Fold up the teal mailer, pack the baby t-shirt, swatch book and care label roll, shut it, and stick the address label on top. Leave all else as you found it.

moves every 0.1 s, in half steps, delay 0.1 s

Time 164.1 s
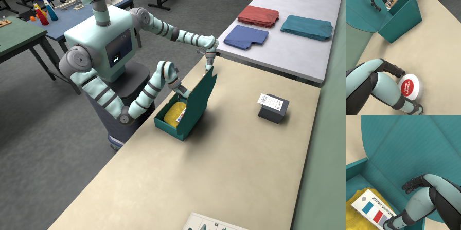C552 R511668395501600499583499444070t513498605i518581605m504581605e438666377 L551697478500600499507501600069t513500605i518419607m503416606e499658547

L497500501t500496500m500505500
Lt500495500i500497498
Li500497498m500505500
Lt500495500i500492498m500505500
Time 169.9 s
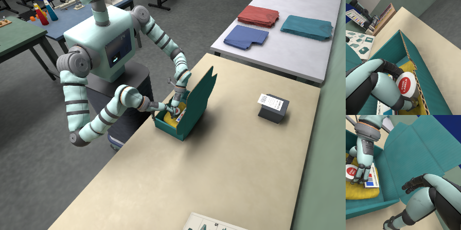C552 R483661369517598495598484508070t513498605i518581605m504581605e395661348 L497692403499600499533501595051t513489604i518425607m503426605e502665496

Lt500503500m500497500
Lt500513500i500492499m500493500
Lt500516500i500488497m500492500
Lt500517499i500487496m500493500
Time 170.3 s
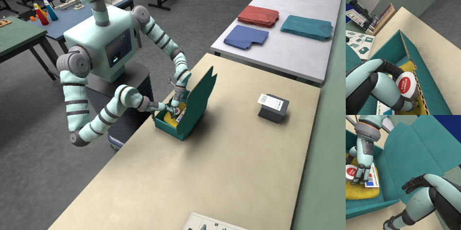C552 R483661369517598495598484508070t513498605i518581605m504581605e395661348 L497692403499600499533501595057t513491604i518421607m503423605e502665496

Lt500513498i500494498m500495500
Lt500503499i500501500m500498500
L499500502t500497501i500505501m500500501
Lt500495502
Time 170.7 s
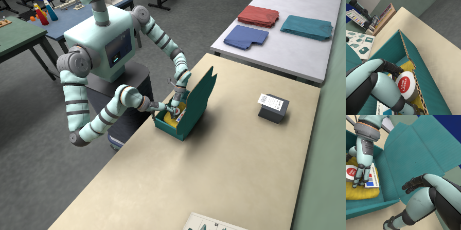C552 R483661370517598495598484508070t513498605i518581605m504581605e395661348 L497693403500600499533501595080t513508603i518412605m503418605e502665496

L499498502t500494501i500501500m500502500
L499486502t500489501i500504501m500503500
L499470502t501482501i500509502m500506500
L498446504t501479500i500513502m500507500
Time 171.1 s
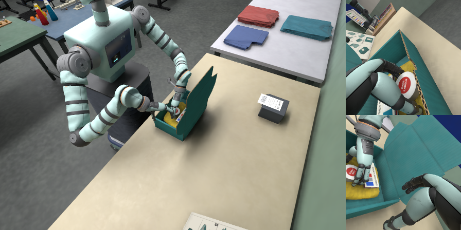C552 R483661369517598495598484508070t513498605i518581605m504581605e395661348 L497692403500600499533501595071t513502605i518417606m504420605e503664496

L498422504t500507499i500499499m500497500
L499412502e529460485
L499412502e528458482
R502484501502498496500t500505500i500495500m500495500 L513420501495498502500t500499499i500500499m500505500e526462492
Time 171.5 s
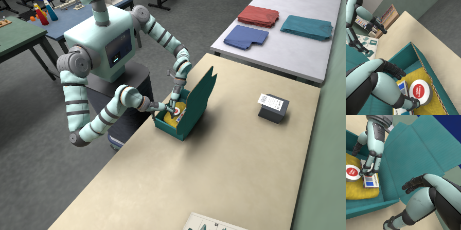C552 R483661369517598495598484508070t513498605i518581605m504581605e395661348 L497679403500600499532501595055t513491605i518424607m504423605e508657493

R505462498506494492500t500510500 L536434499488496507500t500496500i500508500m500505501e518476504
R511444492510488487500t500506500i500495500m500495500 L556436504481494513500t500495500i500504500m500505500e511488514
R513430482513486482500i500495500m500495500 L565426513474492517500t500496500i500504500m500505500
R514424476516484481500i500499500m500498500 L563414525470490517500t500499500i500499500m500500499
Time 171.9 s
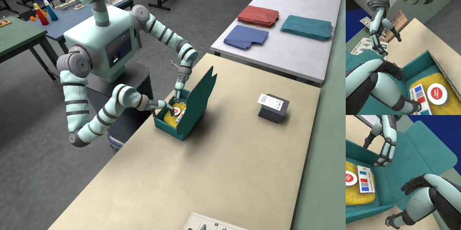C552 R485654368522597500597478512058t513505605i518576605m504576605e396659346 L504661403495599491529510595058t513496605i518426606m504425606e513651494

R516424470516484479500t500508500i500495500m500497500e519488493 L555406539466488517500t500491500i500505500m500503500
R520426467516484479500t500501500i500498500e528494498 L546406548466486517500t500498500i500501500
R524430467517482477500t500504500i500496500m500497500e536494499 L545408554466484517500t500494500i500503500m500503500
R535436472518482475500t501516498i500488499m500492499e546496506 L555416548464484516500t500502500m500501500
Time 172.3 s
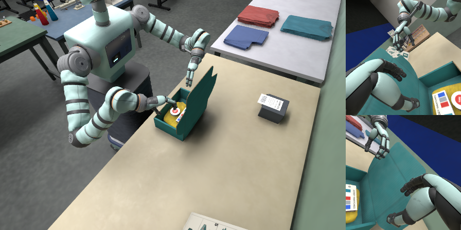C552 R488640363534593514591463519052t513508605i518572605m504573605e399656344 L515644408485594469520533592051t513491605i518428606m504427605e515650503

R546444482519480474500t500499500i500501500m500499500e558500514 L571430533465482514500
R551458500518482475500i500503500e562508523 L582452514470482512500
R552476516516484479500t499491500 L583476493479486508500
R539488521511490485500i500502500 L560490484488490503500
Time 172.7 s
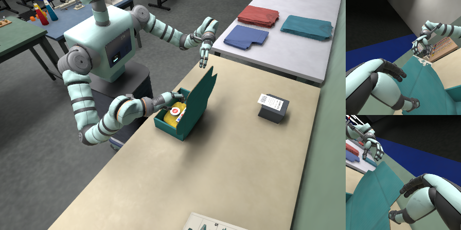C552 R498627358547582533579444525041t513514605i518567605m504569605e411656346 L529626416480580444503558582049t513491605i518429606m504429605e515651508

R516494512503496493500 L527496490
Rm500501500 L503496499498498499500
hold
hold
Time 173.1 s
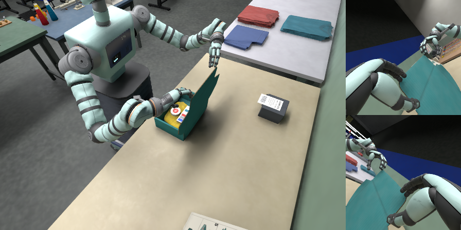C552 R505624361551575541572436526050t513508604i518571605m504571605e416657349 L540624413481575437497564577050t513492605i518429606m504429605e515651505

hold
hold
L499500502
R497498501
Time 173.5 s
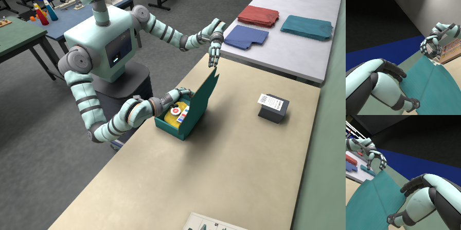C552 R505624361552575541572436526051t513508604i518571605m504571605e416657350 L540624413481575436497564577050t513492605i518429606m504429605e515651505

hold
hold
R501482498501502503500 L504482502504498502500
R505470494502504505500 L510470502505496504500
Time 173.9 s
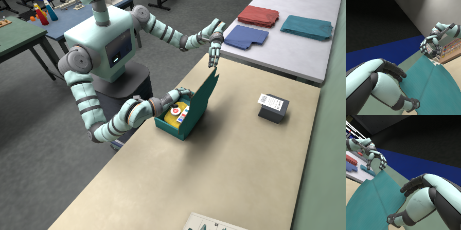C552 R505624361551575541572436526051t513508604i518571605m504571605e416657350 L540624413481575437497564577050t513492605i518429606m504429605e515651505

R519476489501504507500 L520476494506496505500
R531490486502504510500 L529490485506496505500
R530508488502504510500 L527510484506496505500
R523522493501504507500 L519522487507496503500
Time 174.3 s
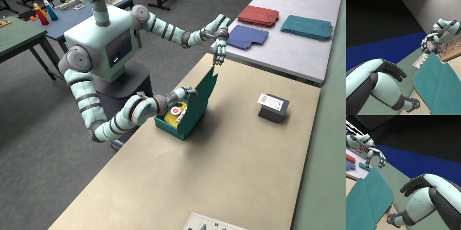C552 R510621358548578541577441523051t513508604i518571605m504571605e420651347 L545621411480577440492560580050t513492605i518429606m504429605e518645503

R512516499 L510514494e496504485
L500502500
hold
hold
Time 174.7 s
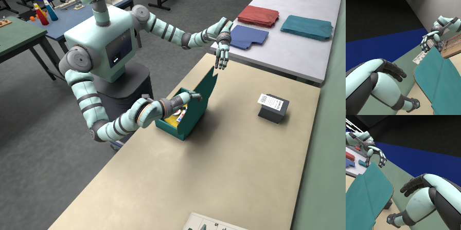C552 R512624357546579541579442522051t513508604i518571605m504571605e421651347 L547624410480579442490558581050t513492605i518429606m504429605e518645500

hold
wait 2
R498494504 L496496503
hold
L498496504
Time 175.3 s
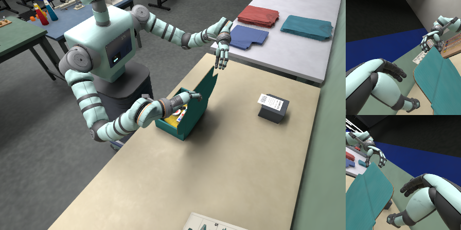C552 R512624357546579541579442522051t513508604i518571605m504571605e421651347 L547624410480579442490558581050t513492605i518429606m504429605e518645500

hold
hold
R485498508500498496500 L488498507495502497500
R479502517498496490500e493526514 L477500511491504496500
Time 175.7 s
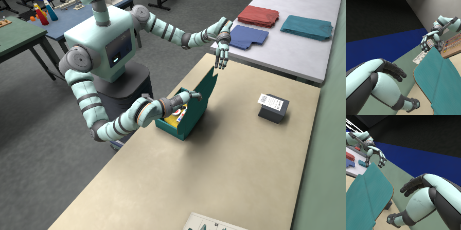C552 R512624357546579541579442522051t513508604i518571605m504571605e421651347 L547624410480579442490558581050t513492605i518429606m504429605e518645500

R496512531497496492500 L470510493494504495500
R516520541 L470520470
R523520540 L472522465
R519516531499498497500 L476516471498502499500
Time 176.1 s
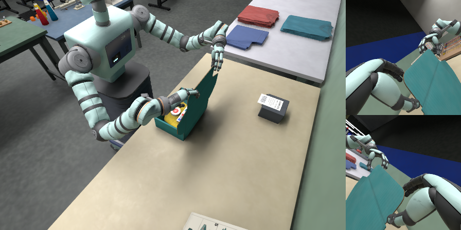C552 R512627363549577541575439524051t513508604i518571605m504571605e421656351 L542627408481577439494561579050t513492605i518429606m504429605e515650500

R504510520491486482500 L482508487488514483500
R491506514480472466500 L487504505477528469500
R484508506479468459500e509522528 L490508513470534466500
R482514500483468457500e510522531 L492514516467534467500
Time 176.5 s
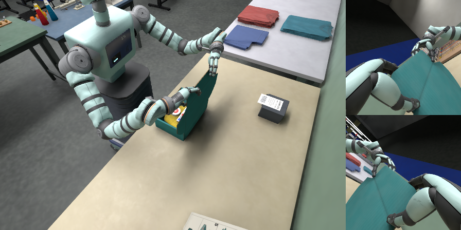C552 R514630368555573541563432537051t513507604i518571605m504571605e423660356 L538630404483573434510568573050t513492605i518429606m504429605e512653497

R483518499483466457500e511516523 L496518518467534467500t498501500
R485518499480464458500 L497518516467534467500
R486514502474466461500t497499500 L494516513474534461500t496502499
R487510505466470464500t496499500i501498500 L489512510479530455500
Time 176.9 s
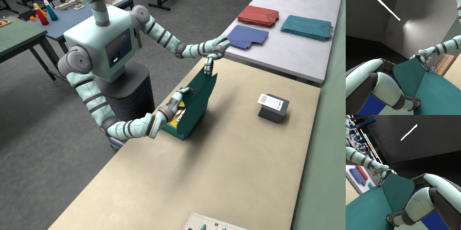C552 R511633368564561546532424556051t515508604i517572605m504571605e425664361 L537633407481561423540576551050t515491605i517428606m504429605e509657493

R488510507458474467500t495498500 L487510509484526448500t495503499i501502499
R487512509454478467500t494497500i501497500 L485512508488522446500t494504500
R489514510450484470500t494496500i502497500 L486514507491516443500i502502499
R490514511449490476500t494493500i502499501m500502500 L489514506498508444500t494507500i502500500m500498500
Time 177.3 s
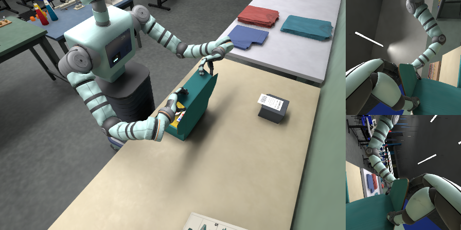C552 R508636370571555544495442581048t515511605i517572605m504571605e426662359 L534636409486555417577558526048t515490604i517429605m504429605e510654491

R488508507446508492500t495486499i502507501m500507500e495498496 L489508508514492447500t495513500i503493501m500493500e498506510
R486502502443522504500t497479498i502515500m500513500 L491502514526478450500t496521498i502487501m500487500
R487494494445510505500t499478496i502516499m500512500 L499494515527490453500t498520496i502486500m500488500
R493488488454492505500t501485496i501513498 L509488513524508458500t499516495i501490499m500492500
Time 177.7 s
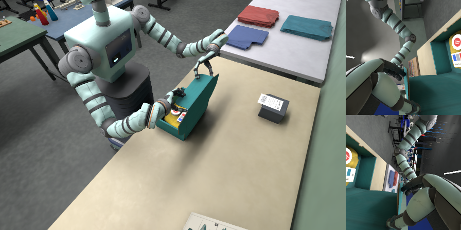C552 R506639370576562516495480598066t510499605i518578606m504578605e424661357 L533639411514562423592520533066t510501605i518422606m504422605e510655494

R498492490471490504500t502495499i500507498 L511492505514510476500t502505499i501493498
Rt503504502i500502499 Lt503496502
Rt502507503i500499500 L499498502501502498500t503493503i501500500
Ri500497501 Lt502494502i500503501
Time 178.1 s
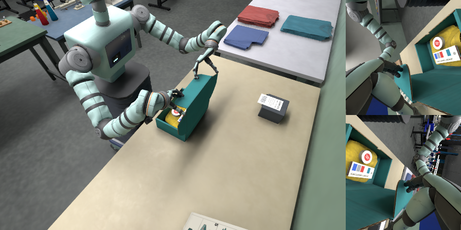C552 R505638368574567505491502600080t511486602i518592603m504585605e425655352 L535638412523566429595498530080t510514601i519409603m504415605e515649495

Ri500496502 Li500504502
Ri500496502 Li500505502
R500498500i500495502 Li500505502
R502498492498488504500i500494502 L507500503504512500500i500506502
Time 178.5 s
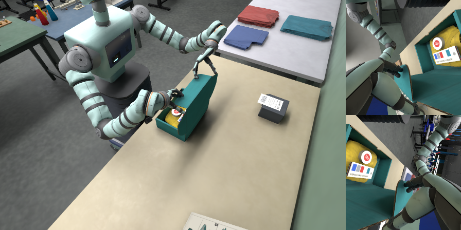C552 R505638368574567505491502600080t512492604i518590604m504585605e425655352 L535637412523566429596498529080t512508604i518410604m504415605e515649495

R502500477494464508500 L520500509510532498500i501506502
R500504467506460511500i501495501 L527504513508534511500
R499510469530478516500i501496501 L525512512502520534500i501504501
R499516478547496518500 L517516510497506549500i501504501
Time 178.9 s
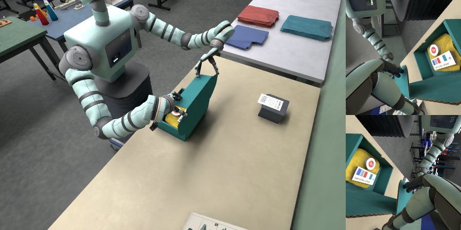C552 R505638364568570520471500596080t512493604i517586605m504585605e427647347 L538638414508570429599500512080t512507604i517414605m504415605e518641494

R497518488551506513500i501498501 L511518510493494552500
R494516499537518511500i501498501e491538520 L501516507495482539500
R493512510515530509500 L489512504502468519500
R493506519499542513500 L479508501512458503500
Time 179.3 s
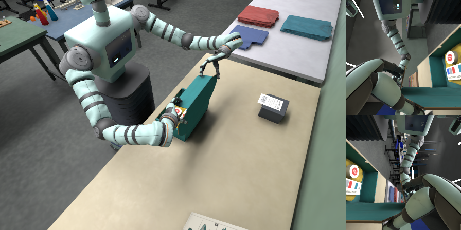C552 R504642361562567542477465591080t512493604i518585606m504585605e426650349 L540642415486566427592535514080t512507604i518415605m504415605e518642494

R496504527488550516500 L476506495520452496500e476552528
R500504529485550517500t502501501 L474504490520450494500t502499501e480540519
R502504528488544516500t503502501i500499500 L474502485520454496500e484528515
R503502530494536513500i499500500m500499500 L476500486514462498500i499502501
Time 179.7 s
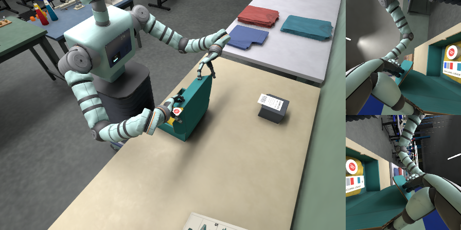C552 R503644365564575516512470595080t511490603i519585606m504586605e419658351 L536644415510575435582531548080t511509603i519415606m504414605e513653501

R505500531497530505500t502511503i499497501m500495501 L476500484506470501500t503496501
R505500531501524498500t502519504i499493501m500492501 L475500484499476502500t503494502i499500500
R505500531506518496500t501522504i499490502m500492501 L474498485494484504500i499499500m500502501
R504498529510510494500t501515503i500495501m500495501 L476496486489490506500t503494502i500498500
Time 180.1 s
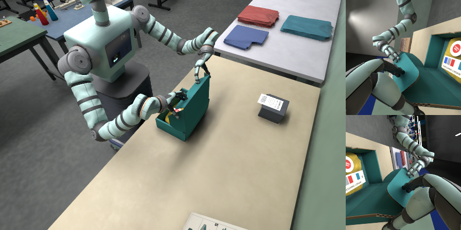C552 R504644370562579501534472590075t512494605i518580607m504583605e417661354 L532644412524579444569527567080t512510603i518417606m504413605e511657502

R503496526509504491500t501508501i500498500m500497500 L479496488484496506500t503494502
R497498525508498488500t501503500i500502499m500499500 L476498495485502504500t502494502
R485502526506492487500t501500500i500504499m500501500 L471500506486508502500t502493502i500499500
R470510530503488488500t502500500i500507498m500502500e481530526 L461508517487514499500t502490503
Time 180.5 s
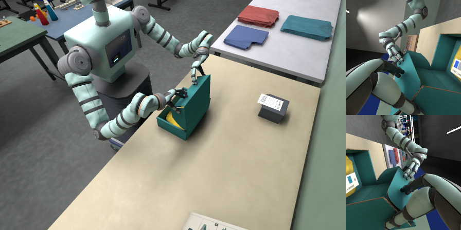C552 R504644374565576503536465586063t511500606i517574608m504578606e416666358 L528644410523576439565534568080t513511603i518415606m504415606e507662502

R456520532499484488500t502501500i501507498e468534529 L451520525487516494500t502488503
R449532533494482489500i501507498m500502499e458534529 L447530533489518490500t503488503
R447542533490480489500t502502501e451532528 L448538535493520488500
R451550530486480491500e451528528 L451546534495522487500
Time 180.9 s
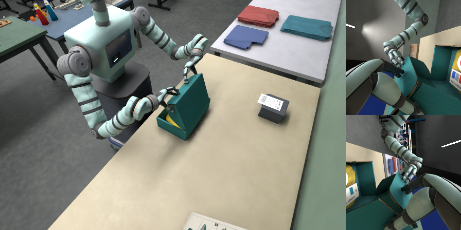C552 R496649381572569511522462590073t510493604i517578607m504580605e408673364 L518649415519569430574537556080t513508604i518415605m504415606e500669507

R454556527486480493500t502502501m500501500 L455554534499522484500t501491502
R458558522483480494500i500503499 L461558530501520483500e463524527
R464562516481480498500 L468558525504518482500t500494501e470520521
R470546503485484499500 L483542523504516486500t499496501e486508520
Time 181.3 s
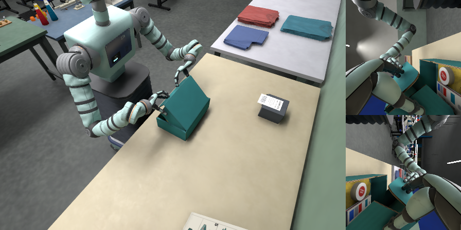C552 R486661387574566515506472596076t511492604i517580607m503582605e397679369 L509661423515566427586528543076t515504605i518415606m504415606e492675515

R478518485491490500500 L501516525503510493500t499497500e502496519
R473486476496494500500t501506501i500500499m500498500 L510500520502506496500t499498500
R456458477t501507502i500499500 L506496511t499501499m500500499
R467442480502502505500t501507501m500498500 Lt499506499
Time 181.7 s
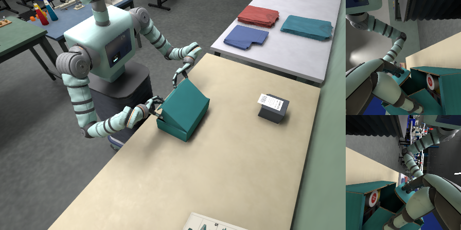C552 R480665385573567516497479598072t512496605i517579607m503582605e391678367 L509667428514567427591521536073t514500606i518415605m504414606e491675519

R505438485502508514500t500505501i501500499m500498500 Lt499506499
R547438489503516526500t500499499i501506498m500496501e569446437
R581438492505522536500i501501497m500497500e602430438
R600452498507524541500e614422450 Lt500501500
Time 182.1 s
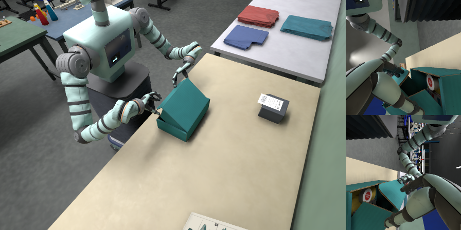C552 R480653381566574513506478597063t513502606i517576608m503579605e396668355 L508666428514567427591521536079t513506605i518414605m504414605e491675519

R609478507506526543500t500500499i500499498e615430477 Lm500500501
R610504514505526540500t500502499e609446503 Li500501500
R605526521504524537500t500501500i500499500m500499500e602462523 L497498501m500501501
R600542523505522536500t500508501i500493500m500496500 Li500501499
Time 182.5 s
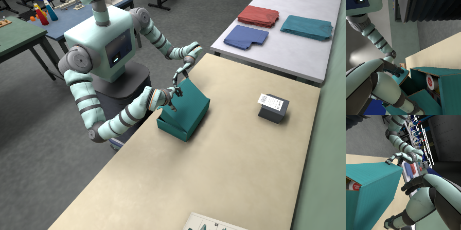C552 R503649381540591507531479593063t513501605i518576605m504577605e421653348 L509667428514567427591521536080t513507604i518414605m504414605e491675519

R597554524505520531500t500501500i500501500m500500501
R592564526504518529500i500502500m500501500 Lm500501500
R587568526502518528500i500504500
R580566522501516525500 Li500500501
